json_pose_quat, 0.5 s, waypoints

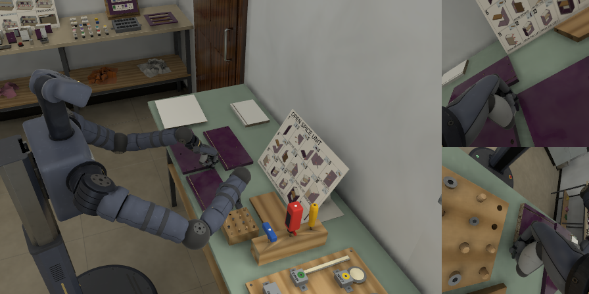R 582 -200 873, 47 9 -88, -73 61 -32, 0, tips 21 43 80, 18 43 123, 6 43 74, -10 40 66, -22 39 60. L 618 25 873, -2 -16 -99, -99 14 0, 0, tips 21 -44 80, 17 -48 125, 6 -43 74, -10 -40 66, -22 -39 60. Base. Camera -53 -1147 2086, 41 66 -63, 85 -52 1
{"right": {"position": [0.582, -0.200, 0.873], "rotation": [0.237, -0.438, 0.865, -0.065], "gripper": 0.000, "thumb": [0.021, 0.043, 0.080], "index": [0.018, 0.043, 0.123], "middle": [0.006, 0.043, 0.074], "ring": [-0.010, 0.040, 0.066], "little": [-0.022, 0.039, 0.060]}, "left": {"position": [0.618, 0.025, 0.873], "rotation": [0.062, 0.653, -0.753, 0.055], "gripper": 0.000, "thumb": [0.021, -0.044, 0.080], "index": [0.017, -0.048, 0.125], "middle": [0.006, -0.043, 0.074], "ring": [-0.010, -0.040, 0.066], "little": [-0.022, -0.039, 0.060]}, "base": [0.000, 0.000, 0.000]}

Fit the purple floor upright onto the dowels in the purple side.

{"right": {"position": [0.583, -0.193, 0.880], "rotation": [0.240, -0.439, 0.864, -0.063], "thumb": [0.021, 0.044, 0.080], "index": [0.016, 0.050, 0.125], "middle": [0.006, 0.044, 0.074], "little": [-0.022, 0.039, 0.061]}, "left": {"position": [0.615, 0.019, 0.879], "rotation": [0.067, 0.647, -0.757, 0.057], "ring": [-0.010, -0.040, 0.067]}, "base": [0.000, 0.000, 0.001]}
